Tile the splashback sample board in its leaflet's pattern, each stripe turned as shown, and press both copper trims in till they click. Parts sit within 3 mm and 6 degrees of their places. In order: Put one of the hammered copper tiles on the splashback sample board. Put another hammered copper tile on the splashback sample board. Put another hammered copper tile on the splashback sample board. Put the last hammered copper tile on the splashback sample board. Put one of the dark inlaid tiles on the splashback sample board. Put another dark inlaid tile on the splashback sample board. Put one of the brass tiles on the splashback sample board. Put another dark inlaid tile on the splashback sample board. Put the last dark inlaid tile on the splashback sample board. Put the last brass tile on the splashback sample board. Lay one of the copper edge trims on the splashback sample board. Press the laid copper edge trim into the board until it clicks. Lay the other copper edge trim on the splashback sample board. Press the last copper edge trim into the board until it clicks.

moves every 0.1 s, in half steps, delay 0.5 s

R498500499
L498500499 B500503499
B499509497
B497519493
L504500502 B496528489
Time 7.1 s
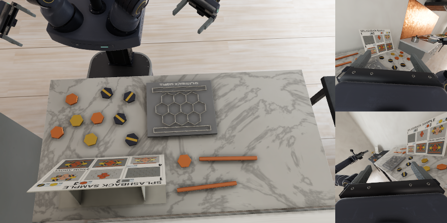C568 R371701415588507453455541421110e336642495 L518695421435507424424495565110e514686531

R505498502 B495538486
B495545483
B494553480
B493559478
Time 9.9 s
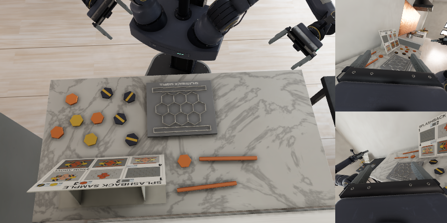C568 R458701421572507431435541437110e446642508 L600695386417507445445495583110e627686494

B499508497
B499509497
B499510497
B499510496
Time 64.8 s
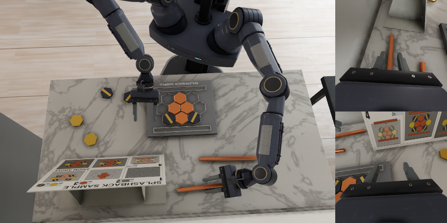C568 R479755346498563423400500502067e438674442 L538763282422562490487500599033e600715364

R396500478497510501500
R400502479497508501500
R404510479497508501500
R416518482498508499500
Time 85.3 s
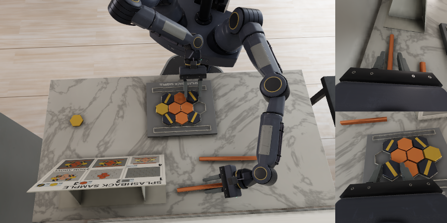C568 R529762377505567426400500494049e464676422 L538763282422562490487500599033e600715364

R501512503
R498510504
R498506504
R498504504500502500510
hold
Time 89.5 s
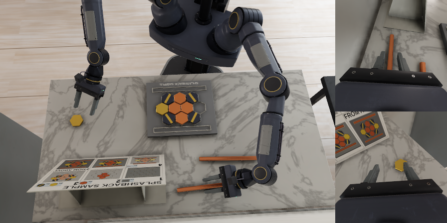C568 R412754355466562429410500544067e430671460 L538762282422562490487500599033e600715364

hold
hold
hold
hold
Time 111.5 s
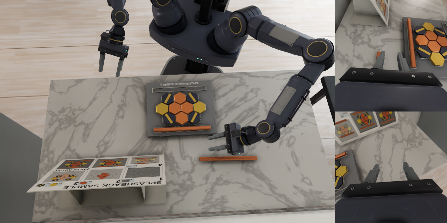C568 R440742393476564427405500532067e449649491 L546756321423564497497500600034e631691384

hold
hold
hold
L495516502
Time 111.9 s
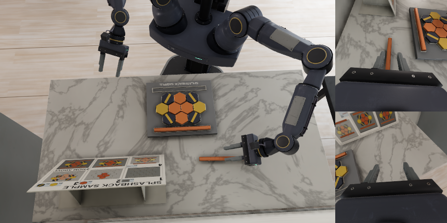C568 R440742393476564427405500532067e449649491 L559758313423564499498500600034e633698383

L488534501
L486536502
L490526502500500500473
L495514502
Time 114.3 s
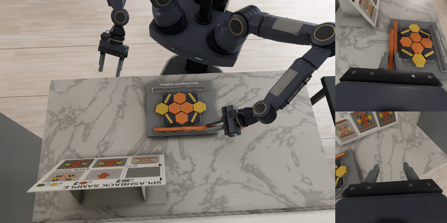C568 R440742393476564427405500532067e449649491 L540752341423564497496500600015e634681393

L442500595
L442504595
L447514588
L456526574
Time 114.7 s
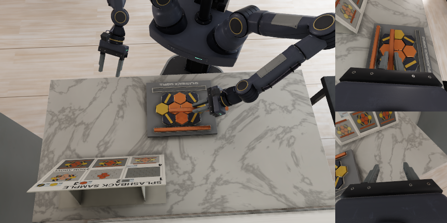C568 R440742393476564427405500532067e449649490 L527752361424565496495500600015e631674396

L472538549
L487542525
L498528510
hold
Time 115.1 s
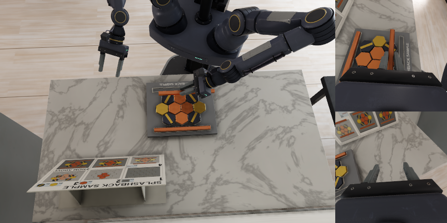C568 R440742393476564427405500532067e449649490 L514753381424565496494500600015e621667395

hold
hold
hold
hold
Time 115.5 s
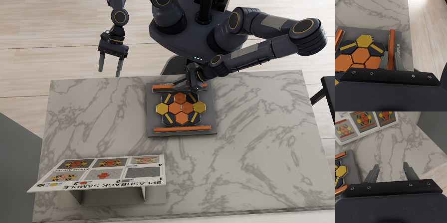C568 R440742393476564427405500532067e449649490 L509761390424565496494500600015e611670387

L500500500
L501500498
hold
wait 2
L501506503
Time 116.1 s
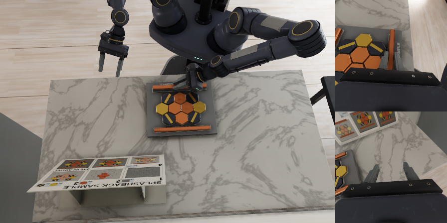C568 R440742393476564427405500532067e449649490 L509761390424565496495500600015e611671386

L501512503
L499514502499498502500
L499514502
L501510503500500500500
L501506503500500500510
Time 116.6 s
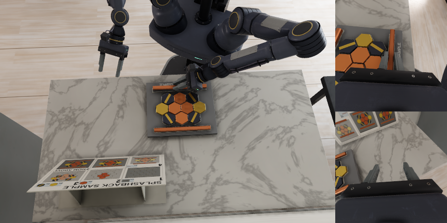C568 R440742393476564427405500532067e449649490 L509762389424565496495500600015e611671386

L502502501500500500507
hold
L502500501
hold
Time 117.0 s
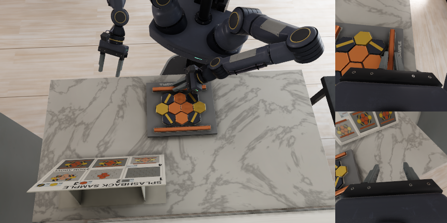C568 R440742393476564427405500532067e449649490 L509765390423564495494500600015e611674383

hold
hold
hold
hold
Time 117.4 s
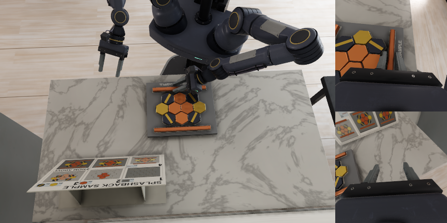C568 R440742393476564427405500532067e449649490 L509766389423564495494500600023e611675382

L503488503
L507478503500500500487
L519482502
L530494502
L523498502
L508498501
hold
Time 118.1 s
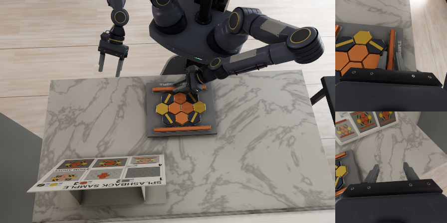C568 R440742393476564427405500532067e449649490 L509764390423564495494500600022e611675383

L501500503500500500492
hold
hold
L499504502
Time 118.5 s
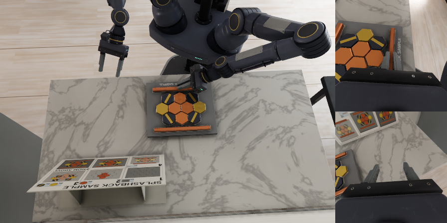C568 R440742393476564427405500532067e449649490 L514763390423564495494500600008e616673386

L499508502
L500512500
L502514501
L502522501
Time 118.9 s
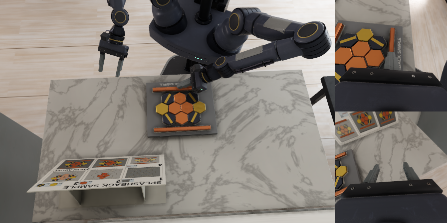C568 R440742393476564427405500532067e449649490 L514763390423564495494500600000e616673386

L502526501
L502526501
hold
hold
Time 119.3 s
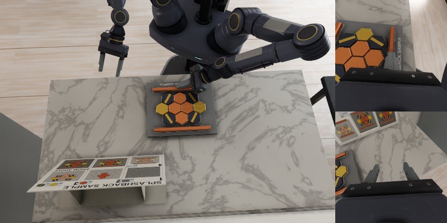C568 R440742393476564427405500532067e449649490 L513764390423564495494500600000e616674385

L502518501
L502510501503500493518
L501500503
L497492501
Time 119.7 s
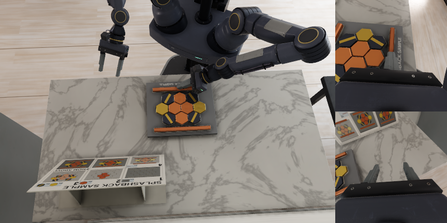C568 R440742393476564427405500532067e448649490 L513764390422562495494502600000e618677384

L482490501
L470494500501500498522
L478498501
L493500501
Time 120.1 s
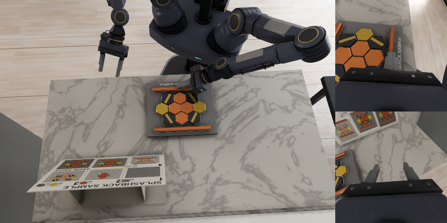C568 R440743393476564427405500532067e448649490 L513764390422563495494501600000e618676385

L502506501
L501514503e493510490
L501512503
L501508503
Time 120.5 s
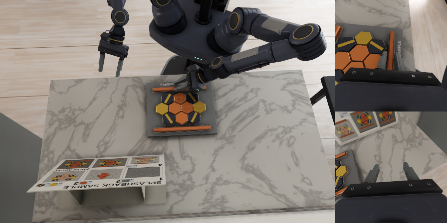C568 R440742393476564427405500532067e449649490 L509763389424564496494500600022e612673384

L502504501
hold
hold
L499498502499500502485
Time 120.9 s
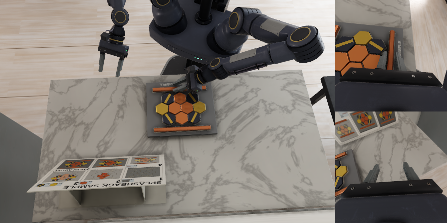C568 R440742393476564427405500532067e449649491 L509765390424564496494500600022e611674383

hold
hold
L502500501
hold
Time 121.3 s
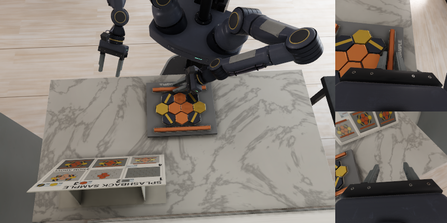C568 R440742393476564427405500532067e449649491 L509766389424564496494499600022e610675382

hold
hold
L502496501
L502494501
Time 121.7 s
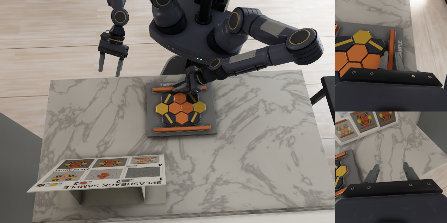C568 R440742393476564427405500532067e449649491 L509766389423564496494500600015e611675382

hold
hold
L502496501
L502498501498500499510
L502498501498500499507
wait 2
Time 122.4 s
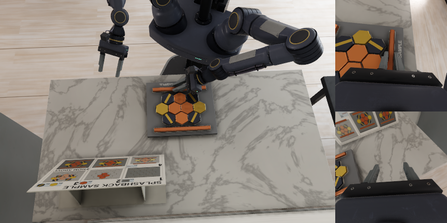C568 R440742393476564427405500532067e449649491 L509766389423564496494500600015e610675382

L503498503
L501488503
L501474503500498500500
L503458503500490500500
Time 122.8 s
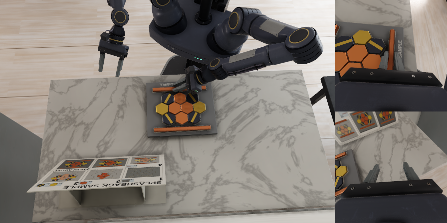C568 R440742393476564427405500532067e449649491 L509766389424565496494500600017e610675382

L506448507500482500540
L507442508500476500540
L510440507500472500540
L512440508499470502540
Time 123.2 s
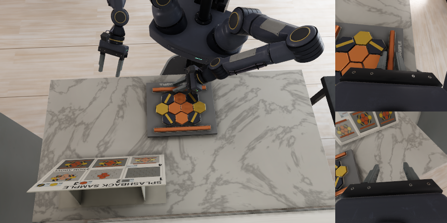C568 R440742393476564427405500532067e449649491 L509764389424564495494500600022e610674383

L513444510499472502540
L511450509500478500540
L509458509500484500540
L507476503500492500528
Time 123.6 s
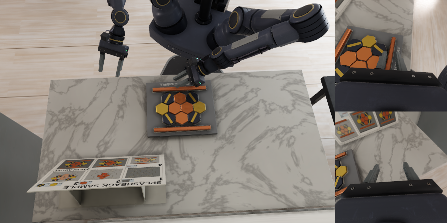C568 R440742393476564427405500532067e449649491 L510753390425565485480500598032e610662394

L504492502
hold
hold
hold
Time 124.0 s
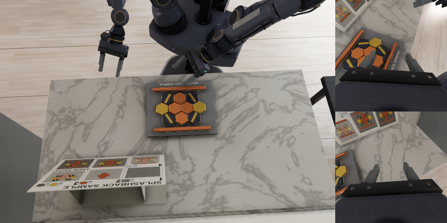C568 R440742393476564427405500532067e449649491 L512742392429564471462500593089e608649413

L501498503
hold
hold
hold
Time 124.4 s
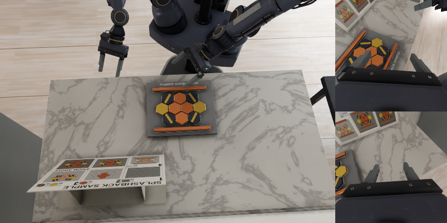C568 R440742393476564427405500532067e449649490 L513740392430564470460500592110e608646419

hold
hold
hold
hold
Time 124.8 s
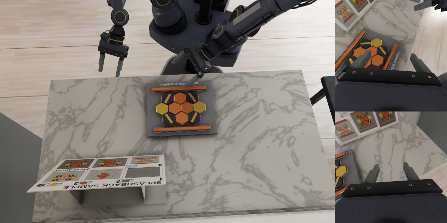C568 R440742393476564427405500532067e449649491 L513740392430564470460500592110e608646419

hold
hold
hold
hold
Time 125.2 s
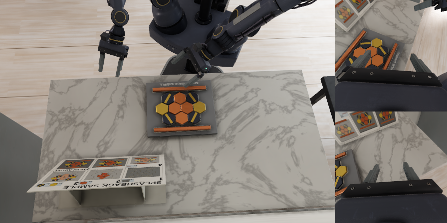C568 R440742393476564427405500532067e449649491 L513740392430564470460500592110e608646419

done
